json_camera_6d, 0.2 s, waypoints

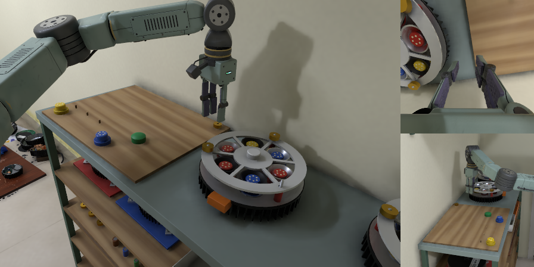R 40 -58 748, -1 85 53, -60 -43 67, 36. Base. Camera 433, 7 -86 -50
{"arm": {"position": [0.040, -0.058, 0.748], "rotation": [-0.797, 0.313, -0.517, -0.604, -0.431, 0.671], "gripper": 0.036}, "base": [0.000, 0.000, 0.000]}

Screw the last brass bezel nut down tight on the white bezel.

{"arm": {"position": [0.047, -0.071, 0.800], "rotation": [-0.747, 0.373, -0.550, -0.664, -0.410, 0.625], "gripper": 0.036}, "base": [0.000, 0.000, 0.000]}
